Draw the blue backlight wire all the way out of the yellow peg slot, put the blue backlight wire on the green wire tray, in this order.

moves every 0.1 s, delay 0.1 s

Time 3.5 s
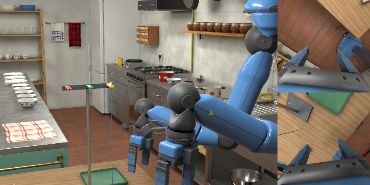C511 R499639593490599497548507587094e580604582 L521602461493600500566505575094e599572477

hold
R499495499501500501500
R498488498502500503494
R497478497504500506500
R495468495506500509495
R493460494507500512500 L501499500
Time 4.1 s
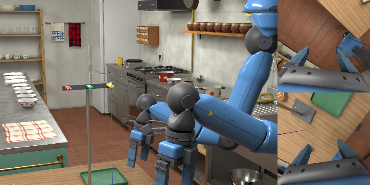C511 R498632592484599502548506587083e581605582 L521602461493600500566505575094e598572477

R492454493508500513495
R492452492509500513500
R491451492509500514495
R491451493508500514500
R492451493508500513495
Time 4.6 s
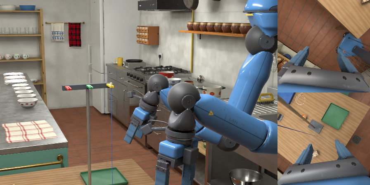C511 R493606588459590517547504588073e580604579 L521602461493600500566505575094e599572477

R492451492509501513500
R491450492509500514495
R492449492509500514500
R493450492509500514497
R493453493508500513500
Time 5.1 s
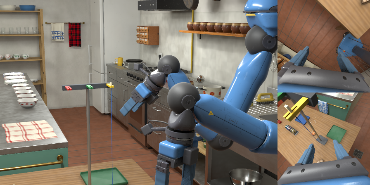C511 R489578584438572531546502589060e572602574 L521602461493600500566505575094e599572477

R493458494507500511500
R495467495506500509500
R497477496504500506500
R498487498502500504500
R499495500
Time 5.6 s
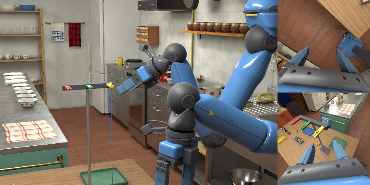C511 R486560581427557538546500589060e565598568 L521602461493600500566505575094e599572477

hold
hold
R500501499500500500491
R496503497500500499500
R490507495499500497476
R484512497498500497500
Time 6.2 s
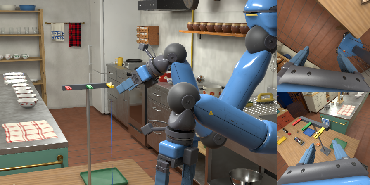C511 R485560580427556538546500589051e565598567 L521602462493600500566505575094e599572477

R480516501498501497491
R479516505498500497500
R481515508499500498500
R486512508
R491508506
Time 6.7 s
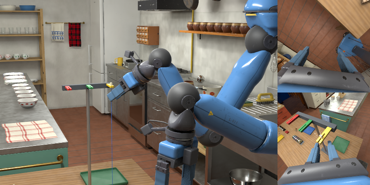C511 R475568581430562537547500588028e562596569 L521602461493600500566505575094e599572477

R496503503
hold
hold
R500500500500500500472
hold
hold
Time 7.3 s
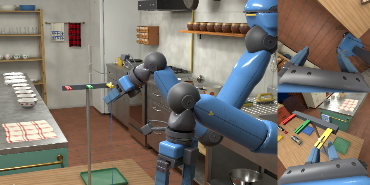C511 R472571583430562537547500588028e562597570 L521602461493600500566505575094e599572477

hold
hold
hold
hold
hold
hold
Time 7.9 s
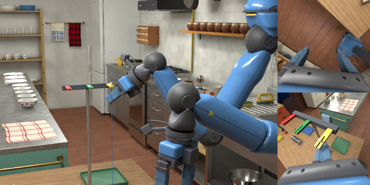C511 R472570583430562537547500588000e562597570 L521602461493600500566505575094e599572477

hold
hold
hold
R502498495
R504496489500499500500
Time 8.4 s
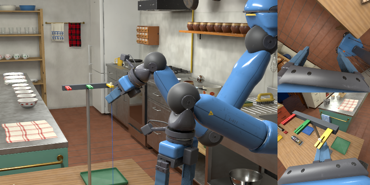C511 R472570583430562537547500588000e562597570 L521602461493600500566505575094e599572477

R506497484
R508499483
R514500490500501500500
R520500500
R523500511499502499500
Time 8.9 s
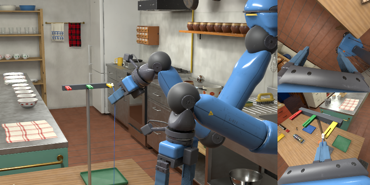C511 R476570576430561537546500589000e564597567 L521602461493600500566505575094e599572477

R522500520499502499500
R517500527499503499500
R512500532500504499500
R507500536500503499500
R503500540499503499500
